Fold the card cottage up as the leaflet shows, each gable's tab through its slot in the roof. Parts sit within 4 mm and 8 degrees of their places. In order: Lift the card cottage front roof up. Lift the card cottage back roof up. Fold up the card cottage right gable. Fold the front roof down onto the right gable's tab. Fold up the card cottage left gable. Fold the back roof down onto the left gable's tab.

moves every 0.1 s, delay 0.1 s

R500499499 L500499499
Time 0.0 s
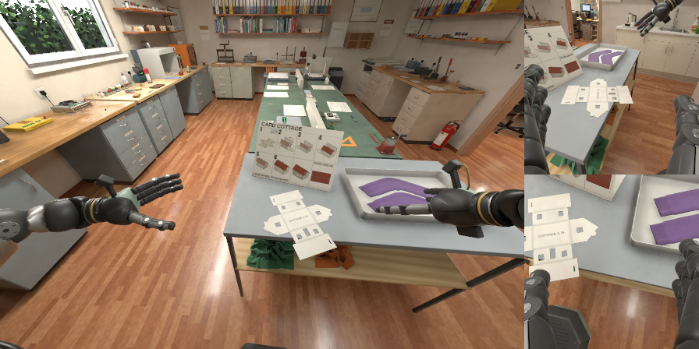C540 R599592329488574567597495522126t500425645i523574647m500574647r477574647e641519216 L442587326596507526526502403126t500576645i523426647m500426647r477426647e368594228

B502498505
B505491519
B511483537
B515477551
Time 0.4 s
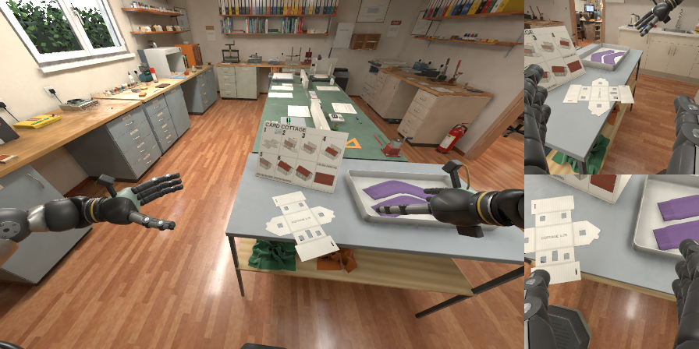C540 R599591329488573567597495522126t500425645i523574647m500574647r477574647e642519217 L443587326596507526526502403126t500576645i523426647m500426647r477426647e369594229

B519473560
B520472563
B518474559
B515478551
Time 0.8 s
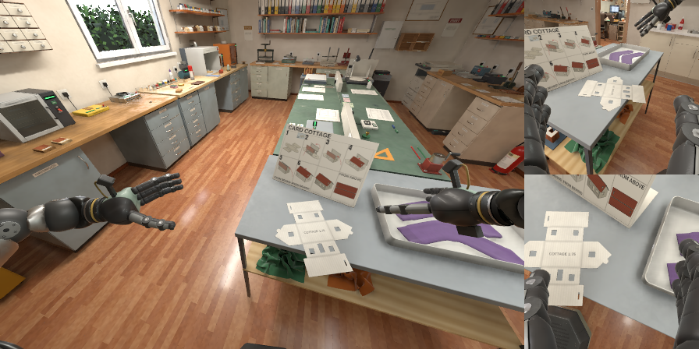C540 R599592329488574567597496522126t500425645i523574647m500574647r477574647e640519216 L442587326596507526526502403126t500576645i523426647m500426647r477426647e367594228

B511485536
B505492518
hold
hold
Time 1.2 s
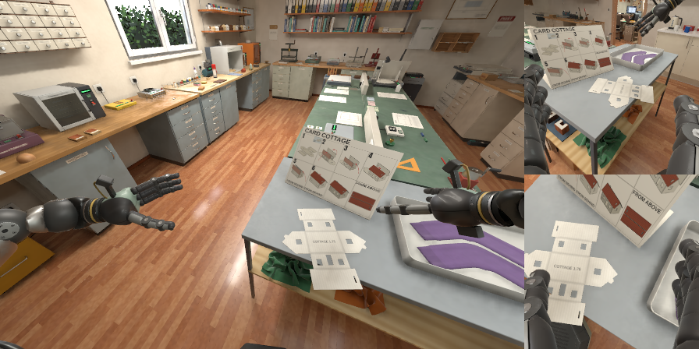C540 R599592329488574567597495522126t500425645i523574647m500574647r477574647e641519215 L442587325596507526526502403126t500576645i523426647m500426647r477426647e367594227

hold
hold
hold
hold
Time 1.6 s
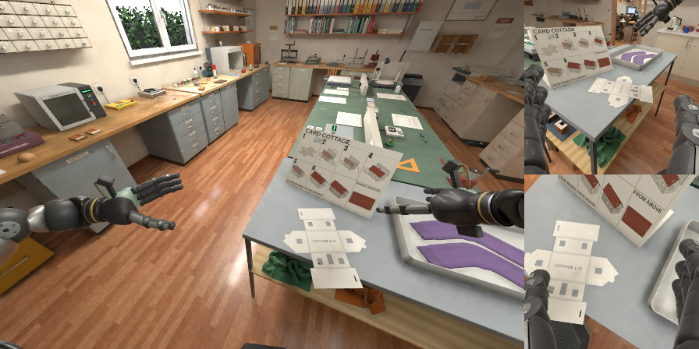C540 R599592329488574567597495522126t500425645i523574647m500574647r477574647e641519216 L442587326596507526526502403126t500576645i523426647m500426647r477426647e368594228

hold
hold
hold
hold
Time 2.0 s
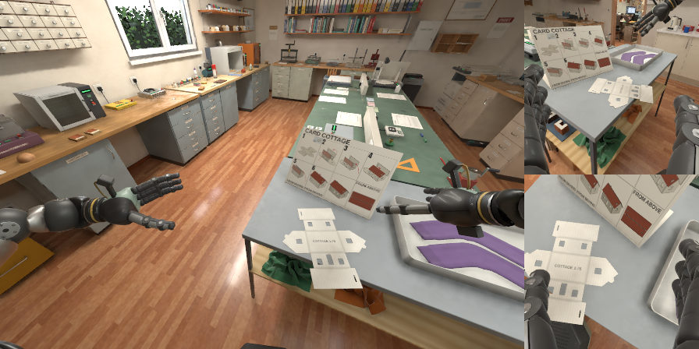C540 R599591329488574567597495522126t500425645i523574647m500574647r477574647e641519216 L442587326596507526526502403126t500576645i523426647m500426647r477426647e368594228

Li500497499r500497499
Li500489495r500489495
Li500480489r500480489
Li500481489r500481489
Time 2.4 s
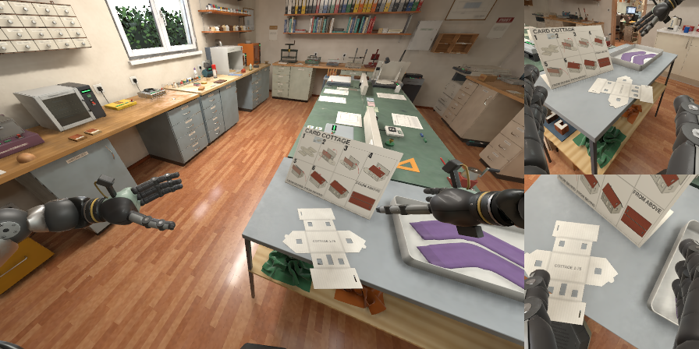C540 R599592329488574567597495522126t500425645i523574647m500574647r477574647e641519216 L442587326596507526526502403126t500576645i523416642m500426647r477416642e368594228

Li500484489r500484489
Li500489491r500489491
Li500493494r500493494
hold
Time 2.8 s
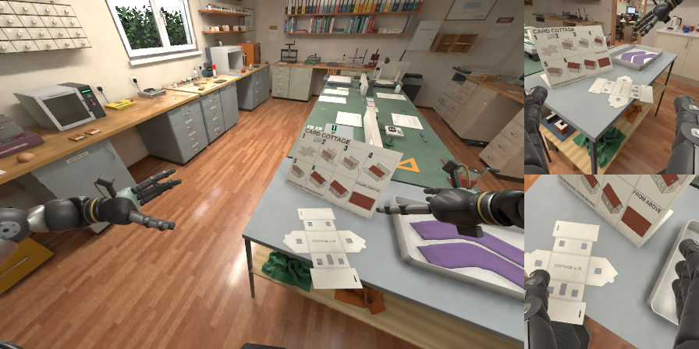C540 R599592329488574567597495522126t500425645i523574647m500574647r477574647e641519216 L442587326596507526526502403126t500576645i523399630m500426647r477399630e368594228

hold
Ri500503499r500503499
Ri500512495r500512495
Ri500518491r500518491
Ri500518490r500518490
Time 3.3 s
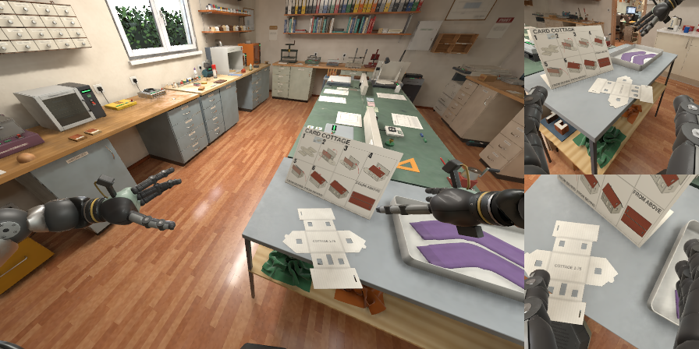C540 R599592329488574567597495522126t500425645i523584642m500574647r477584642e641519216 L442587326596507526526502403126t500576645i523398629m500426647r477398629e368594228

Ri500518487r500518487
hold
hold
hold
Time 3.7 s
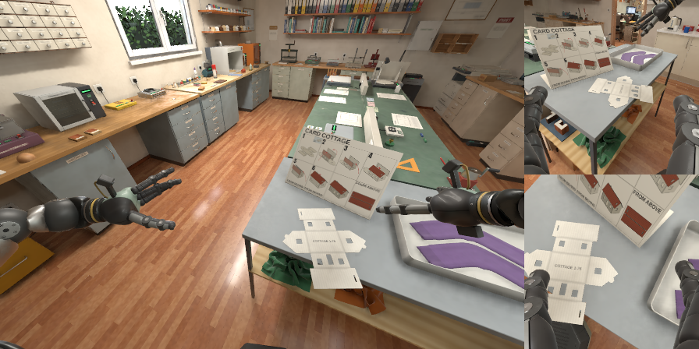C540 R599592329488574567597495522126t500424645i523599632m500574647r477599632e641519216 L442587326596507526526502403126t500576645i523398629m500426647r477398629e368594228

R500500498500502502500t500501500 L504500499501500501500t500499500m500501500
R499502497499504505500t500504500i500503497m500496500r500503497 L509502500502500501500t500496500m500504500
R498505494498507510500t500507500m500493500 L516504500504501503500t500493500m500508500
R497507492498511514500t500510500m500490500 L524507501506501504500t500491500m500510500
R496509491497516519500t500511500m500490500 L533509502508502506500t500489500m500510500
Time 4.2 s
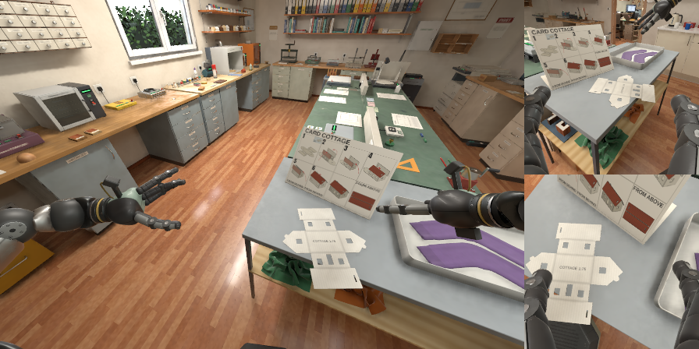C540 R599593328486574566599506514120t500430645i523599632m500568647r477599632e642521214 L448589326596509526525507403120t500570645i523398629m500432647r477398629e368594230

R495512489495519523500t500509500m500490500 L540512502510502507500t500491500m500510500
R494515487493523527500t500508499m500489499 L546515503512503508500t500492500m500510500e494487526
R493516486492525530500t500506499m500489499 L549516504514503509500t500494500m500511500
R494516487491524529500t500506500m500489500 L546516504513503509500t500494499m500511500
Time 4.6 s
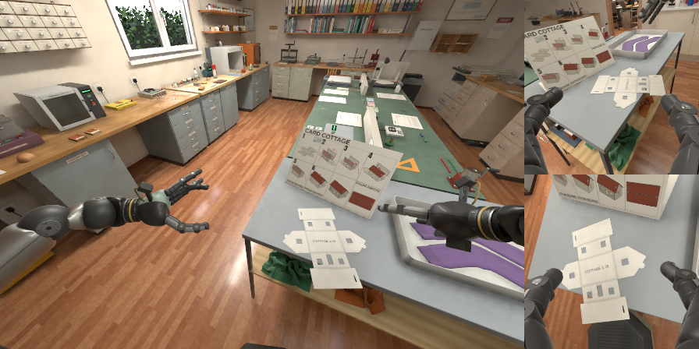C540 R596599323479574564589541481096t500441645i523599632m500554647r477599632e642523211 L466595329596516523519525405097t500560646i523398629m500445647r477398629e365588242

R495515488491522527500t500507500m500490500 L541515503512503508500t500493499m500511500e510513533
R494514488491522526500t500508500m500489500 L540515503512503508500t500493499m500511500e520532532
R493516487489525529500t500509500m500489500 L545517503513504509500t500492500m500512500e527536537
R493519486486528533500t500509500m500488500 L549519503515506510500t500491500m500512500
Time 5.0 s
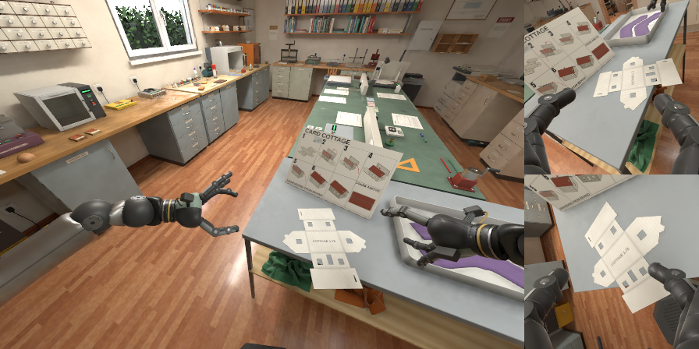C540 R593606318471573562553566447076t500448645i523599632m500542646r477599632e642524208 L485602331594524522510544411076t500552645i523398629m500458647r477398629e372598258

R494521486484530535500t500509500m500488500 L551521504516507511500t500491500m500512500
R494521487483530534500t500509500m500495500 L550522504515507511500t500491500m500505500
R494522487481530534500t500508500m500495500 L548522503515508511500t500491500m500505500
R494522487480530534500t500509500 L545522503516508511500t500491500
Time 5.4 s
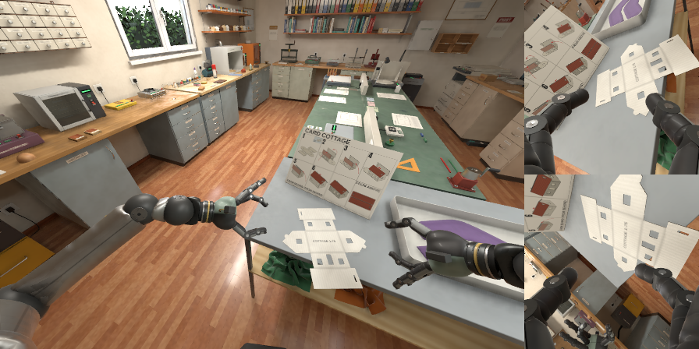C540 R590615312461572558488558420056t500457645i523599632m500531647r477599632e642527207 L507612334592535519492563423056t500543645i523398629m500469647r477398629e388609276

R493521488479529533500t500510500 L542522503516508510500t500490500
R494522488477529533500t500502499m500496499 L540523503515509510500t500498500m500504499
R494522489476529533500t500510498i500501499m500483496r500501499 L539523503515509510500t500490498i500503503m500516495r500503503
R494522490475529531500t500503499i500503497m500500501r500503497 L537523503515510510500t500498500i500499500m500499500r500499500
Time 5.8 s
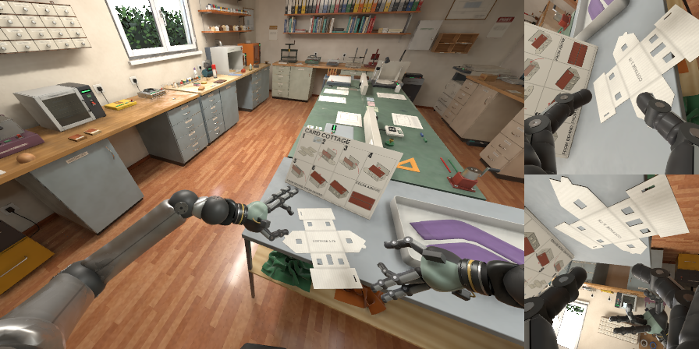C540 R587625307451569553434510426044t500465645i523599632m500527646r477599632e644531210 L525622336588545516471576442044t500535645i523398629m500474646r477398629e404614288

R495522490474528530500t500505500m500504501 L534523502514510510500t500495500m500496501
R495523490472528530500i500503498r500503498 L532523502514511510500m500492502
R495522491472527529500 L529523502514511509500
R495521492473525527500i500504496r500504496 L526522502513510508500t500499500
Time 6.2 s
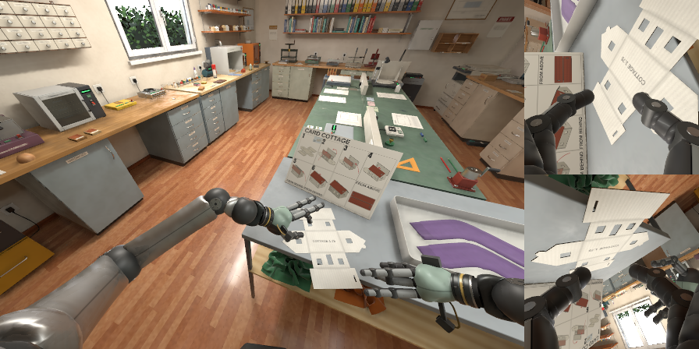C540 R585635303442566547419451467039t500470645i523599632m500527646r477599632e646538214 L540633338582555512451580465039t500530645i523398630m500473646r477398630e418614297

R496519493475522523500 L521519502511509507500
R496516494478518519500i500502498r500502498 L517516501509509506500
R497513496482515516500 L513513501507507505500
R497510497485512512500 L510510500506505504500
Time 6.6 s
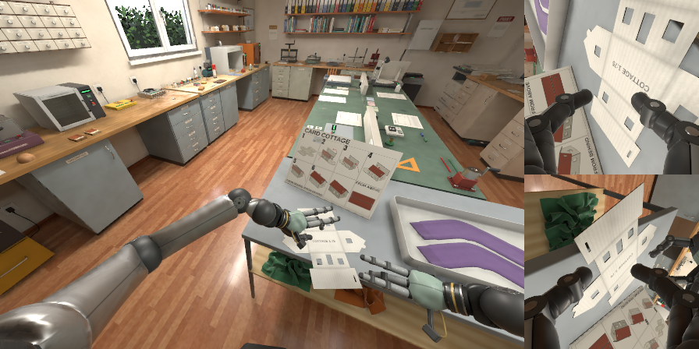C540 R584643300435563543437424514039t500471645i523602629m500528646r477602629e648543217 L549642339578562510440578485040t500530645i523399630m500473646r477399630e427612302

R498506497490508508500 L506506499504504503500
R498503497494504505500 L503504500503503501500
R499501499497502502500
L499500499500500500500
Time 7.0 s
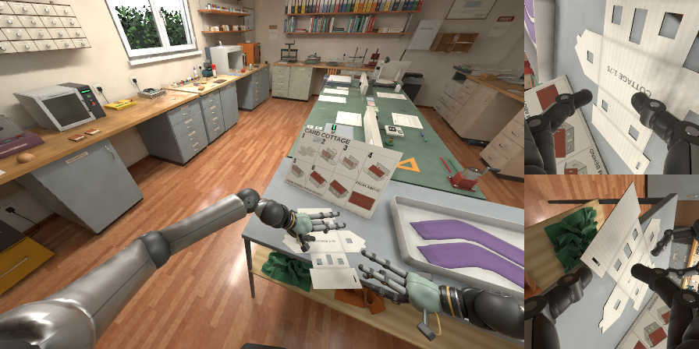C540 R583646299432561541448421532039t500471645i523603629m500528646r477603629e648545218 L552645340576564509436577493040t500530645i523399630m500472646r477399630e430612303

hold
R499499499
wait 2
L499498499
R498498498 L498497498
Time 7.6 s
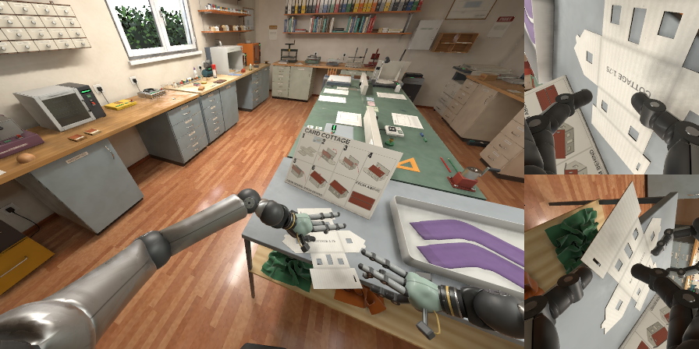C540 R583646300432561541448421532039t500471645i523603629m500528646r477603629e648545218 L552645340576564509436577493040t500530645i523399630m500472646r477399630e430612303

hold
hold
hold
R499504500 L499505501
R499510500501499501500 L499510503500499500500
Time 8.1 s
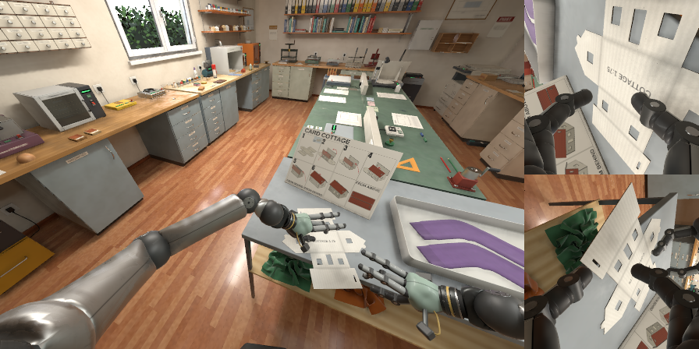C540 R583646299433561541448421532039t500471645i523603629m500528646r477603629e648546218 L552645340576564509436577493040t500530645i523399630m500472646r477399630e430612303

R499515500502499502500 L499514503
R499517500502499502500 L497516502
R498517501501499502500 L496516501
R497515502501499501500 L495515500
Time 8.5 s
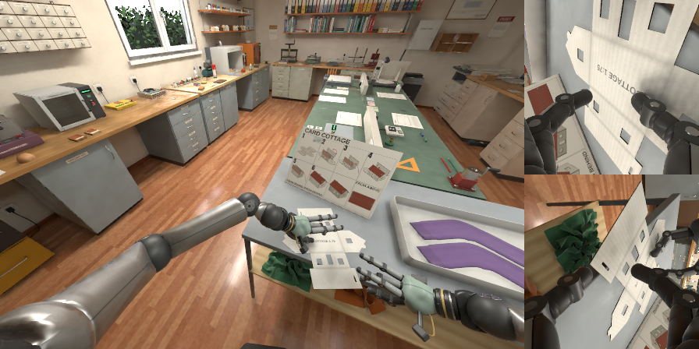C540 R583653300430559541449419530039t500471645i523603629m500528646r477603629e649552222 L552651341576564509436577492036t500526644i523399630m500472646r477399630e429614301

R494511504501499501500 L496513499t500506502
R490506507 L498511500t500511503
R489501508 Lt500515504
R489497507 Lt500519505
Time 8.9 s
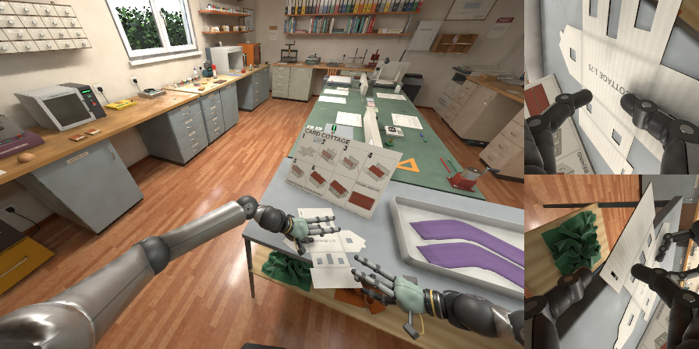C540 R580657303429557541450418528039t500471645i523603629m500528646r477603629e650557225 L551653342576564510436577492027t500518641i523399630m500472646r477399630e429614301

R492493505500499500500 L500507500t500521505
R495489504500498500500 Lt500524505
R498484504500498500500 L500506499t500526505
R499481505500497500500 L500506499t500528505
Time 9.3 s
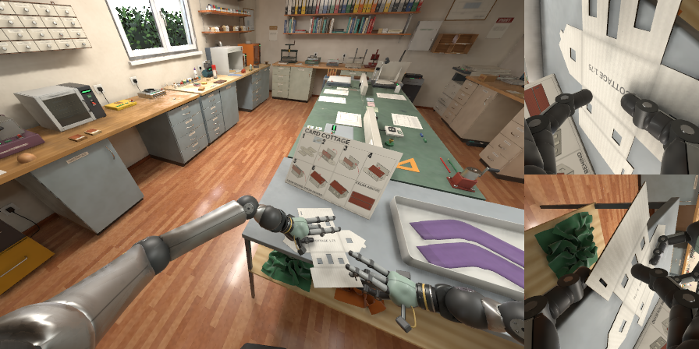C540 R577653305428557539450418527039t500471645i523603629m500528646r477603629e650556225 L551652342576564510436577492030t500520642i523399630m500472646r477399630e430614302

R499479508500496500500 L500506499t500528505
R499476511500495500500 L500506499t500529504
R499477513500494500500 L500506499t500529504
R499478516500494500500 L500507499t500529503
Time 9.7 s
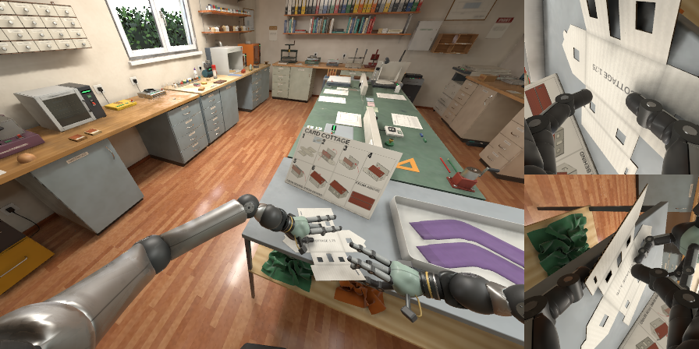C540 R577643309425557534448418523040t500470645i523603629m500528646r477603629e650554225 L552651342576564510436577492036t500526644i523399630m500472646r477399630e430614302

R499481518500494500500 L500507499
R499483520500494500500 Lt500527502
R498485520500495500500
R499486520500495500500 L498509499t500525501
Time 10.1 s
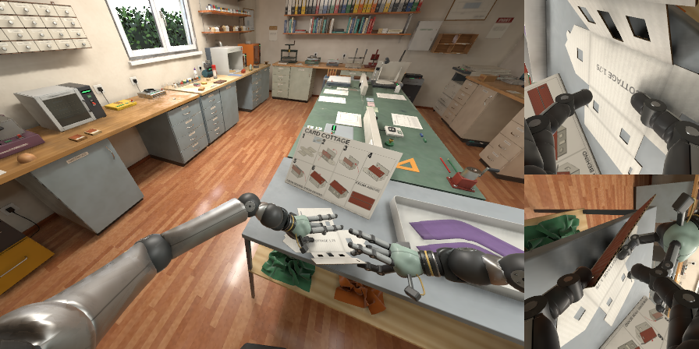C540 R577637316423557528446418519040t500470645i523603629m500528646r477603629e650559230 L552650342576564510436577492039t500530645i523399630m500472646r477399630e431613303

R499489520500495500500
R498491519500495500500 L498510499t500524501
R498493517500496500500 Lt500522501
R499495515500496500500t500500501
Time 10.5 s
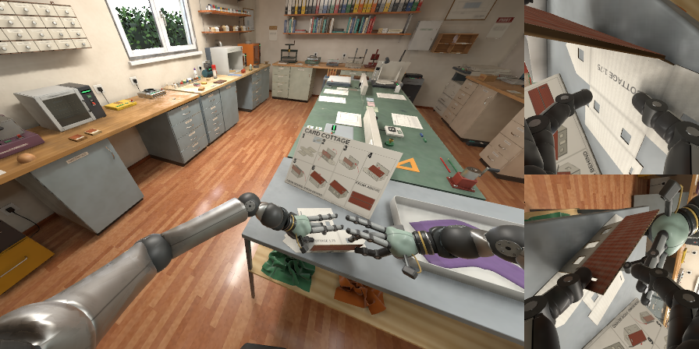C540 R576632324421557523445418515040t500470645i523603629m500528646r477603629e649565237 L552650342576564510436577492041t500531645i523399630m500472646r477399630e430613303

R502497511500497499500 Lt500521501
R505498508 Lt500521501
R509499506 Lt500520501
R511500509500501499500 Lt500520501
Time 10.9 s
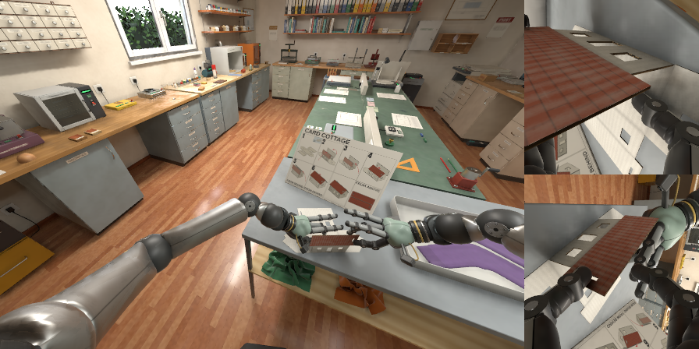C540 R578631329421557520444418514040t500470646i523603629m500528646r477603629e649567241 L552650342576564510436577492040t500530645i523399630m500472646r477399630e431613302

R509504517501503498500 Lt500519501
R504507526502505496500t500500499
R501508531502506495500e496509521
R501509533502506495500 Lt500518502
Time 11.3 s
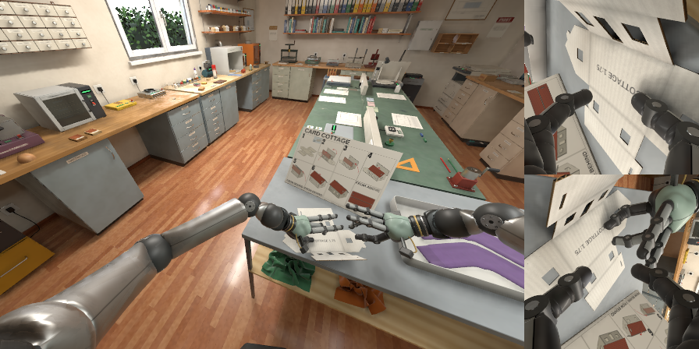C540 R581634338424560525442420515040t500470645i523603629m500528646r477603629e647571247 L552650342576564510436577492040t500530644i523399630m500472646r477399630e430613302

R501509534502506496500
R500510534502507496500 Lt500518502
R500509533502507495500 Lt500517502
R500509533502507495500
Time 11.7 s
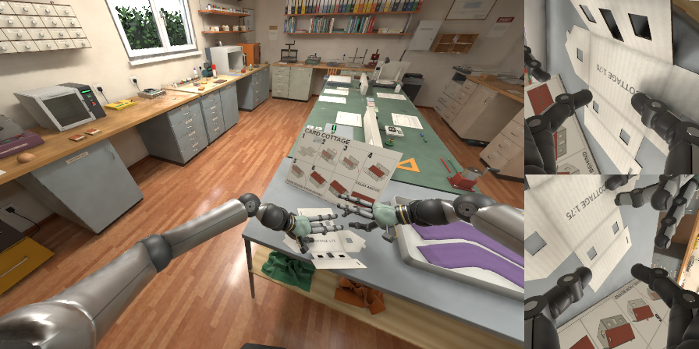C540 R581638353430563533439423518040t500470645i523603629m500528646r477603629e643576256 L552650342576564510436577492039t500530644i523399630m500472646r477399630e430613302

R500509534502506495500
R500510533502506495500 Lt500516502
R499512530501505496500
R498513526501503498500 Lt500516503
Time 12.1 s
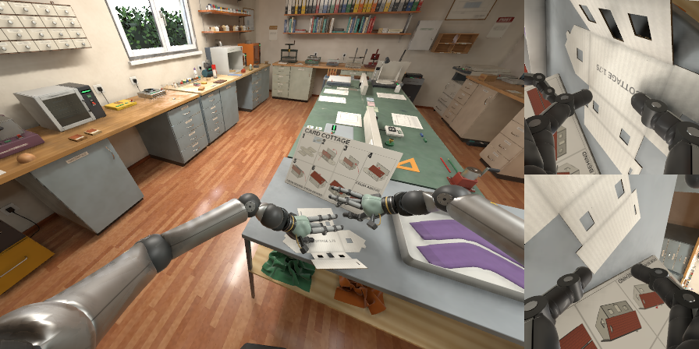C540 R581643367438567541435427522040t500470645i523603629m500528646r477603629e638580266 L552650341576564510436577492039t500529644i523399630m500472646r477399630e431613302

R497512520
R498510514 Lt500516503
R499505507 Lt500516503
hold
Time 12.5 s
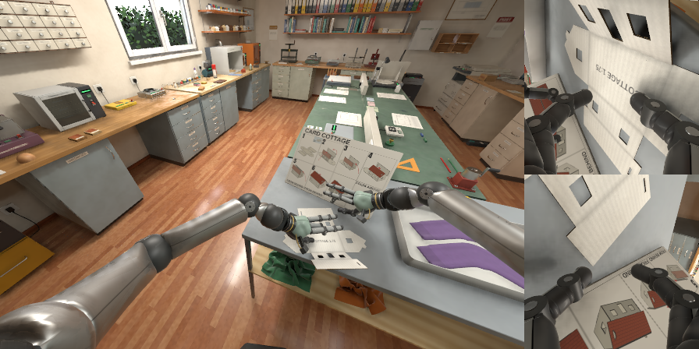C540 R581648375439567542435427522040t500470645i523603629m500528646r477603629e634583271 L552650341576564510436577492038t500528644i523399630m500472646r477399630e431613302

hold
R499502500
R498505500 Lt500516502
R497507500500501500500
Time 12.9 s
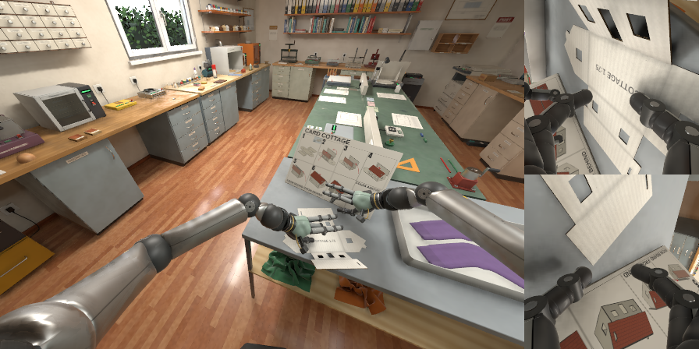C540 R581649375439567542435427522040t500470645i523603629m500528646r477603629e634583272 L552650341576564510436577492038t500528645i523399630m500472646r477399630e431613302

R496508500
R496509500
R496507501500500499500
R495504500
